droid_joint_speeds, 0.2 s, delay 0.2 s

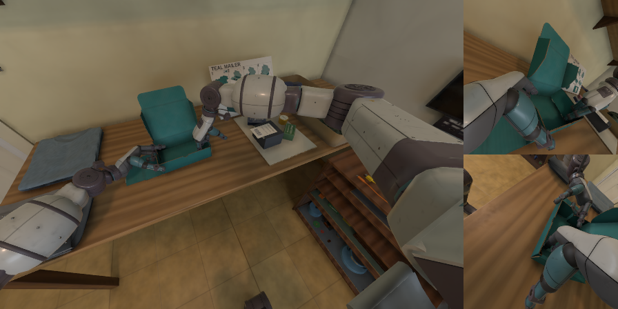R joints 103 44 -83 94 86 -71 -43, 734 -167 57, 7 -34 -94, 2 94 -34, 83, tips 21 -13 152, 21 129 153, 8 53 92. L joints 70 47 -58 92 122 -25 9, 750 67 61, -17 -92 -35, -98 18 1, 78, tips 21 6 153, 21 -130 153, 9 -54 93. Torso joints 403. Base. Camera 210 -32 592, 60 -27 -75, -42 -91 0

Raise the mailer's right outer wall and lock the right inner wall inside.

[0.00, 0.00, 0.00, 0.00, 0.00, 0.00, 0.00, 0.27, 0.000, 0.000, 0.000, 0.000, 0.000, 0.000, 0.000, 0.000, 0.000, 0.10, 0.06, -0.21, 0.11, -0.19, 0.32, 0.31, 0.46, 0.004, -0.005, 0.001, 0.000, 0.000, 0.000, 0.000, 0.000, 0.000, 0.000, 0.000, 0.000, 0.00]
